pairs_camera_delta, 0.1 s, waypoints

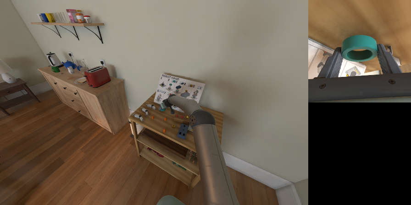R 82 50 976, -27 34 90, -87 31 -38, 57. Base. Camera 1486, 0 -78 -63

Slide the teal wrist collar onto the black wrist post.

position x=+4 y=-10 z=-13 rotation rx=-0.1 ry=+0.0 rz=+0.0 grip=-10 | base forward=+0 left=+0 turn_left=+0.0
